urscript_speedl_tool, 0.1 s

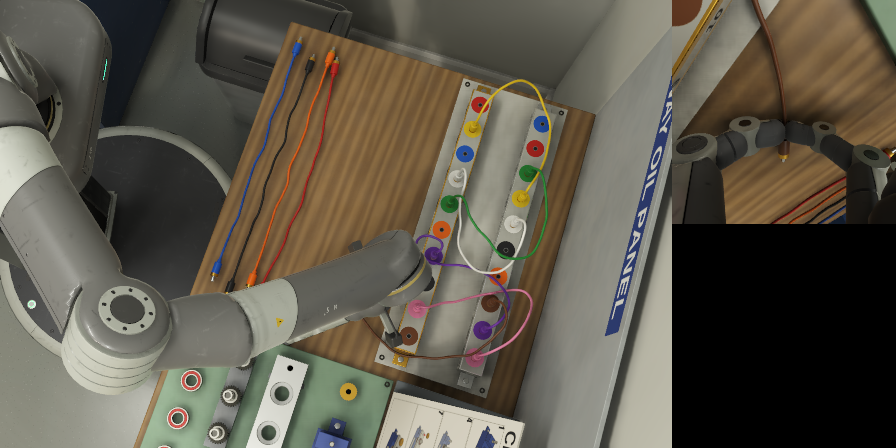R 27 1410 207, -19 98 1, -91 -17 -37, 0, tips 0 -11 158, 30 124 157, 0 10 161, -30 125 157. Base. Camera 1408, 0 97 23, 100 0 0

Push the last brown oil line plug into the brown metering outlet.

speedl(in_tool([-0.004, 0.011, -0.061, 0.00, 0.00, 0.00]), a=5)
rq_move(254)
set_thumb([0.000, -0.014, -0.003])
set_index([0.000, 0.000, 0.000])
set_middle([0.000, 0.000, 0.000])
set_ring([0.000, 0.000, 0.000])
set_base([0.000, 0.000, 0.00])
